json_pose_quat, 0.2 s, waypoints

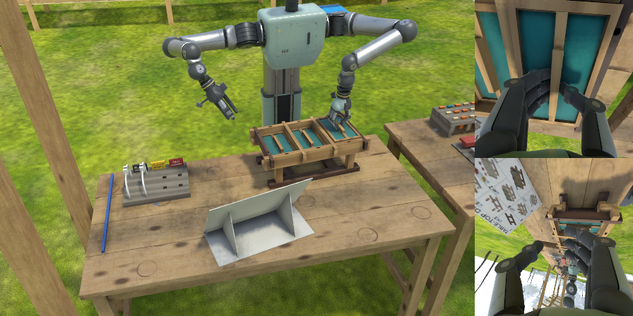R 451 -387 383, 29 51 -81, -95 9 -29, 34, tips 0 -27 145, 23 25 147, 0 25 147, -23 25 147. L 399 133 213, 1 -7 -100, -4 100 -8, 7, tips 0 15 144, 23 -11 146, 0 -11 147, -23 -11 146. Base. Camera 1954 -604 1251, -80 12 -59, 19 98 -6
{"right": {"position": [0.451, -0.387, 0.383], "rotation": [0.296, -0.671, 0.675, 0.081], "gripper": 0.034, "thumb": [0.000, -0.027, 0.145], "index": [0.023, 0.025, 0.147], "middle": [0.000, 0.025, 0.147], "ring": [-0.023, 0.025, 0.147]}, "left": {"position": [0.399, 0.133, 0.213], "rotation": [0.004, -0.021, 0.999, -0.037], "gripper": 0.007, "thumb": [0.000, 0.015, 0.144], "index": [0.023, -0.011, 0.146], "middle": [0.000, -0.011, 0.147], "ring": [-0.023, -0.011, 0.146]}, "base": [0.000, 0.000, 0.000]}

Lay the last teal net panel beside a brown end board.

{"right": {"position": [0.450, -0.387, 0.383], "rotation": [0.294, -0.670, 0.677, 0.081], "thumb": [0.000, -0.026, 0.145], "index": [0.023, 0.024, 0.147]}, "left": {"position": [0.397, 0.131, 0.211], "gripper": 0.000, "thumb": [0.000, -0.012, 0.129], "index": [0.023, 0.005, 0.139], "middle": [0.000, 0.007, 0.138], "ring": [-0.023, 0.005, 0.139]}, "base": [0.001, 0.000, 0.000]}
